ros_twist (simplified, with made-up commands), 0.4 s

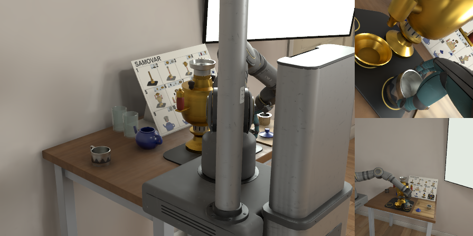R 326 -457 59, -1 0 -100, 99 16 -1, 57, tips 13 7 105, 20 77 106, 6 76 105. Base. Camera -629 917 730, 64 -69 -35, -73 -68 -1

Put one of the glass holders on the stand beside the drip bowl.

twist: {linear: {x: -0.002, y: 0.003, z: -0.015}, angular: {x: -0.04, y: 0.00, z: 0.00}}
gripper: {position: 0.042}
thumb: {thumb_x: 0.000, thumb_y: 0.000, thumb_z: 0.000}
index: {index_x: 0.000, index_y: 0.000, index_z: 0.000}
middle: {middle_x: 0.000, middle_y: 0.000, middle_z: 0.000}
cmd_vel: {linear: {x: 0.000, y: 0.000}, angular: {z: 0.000}}
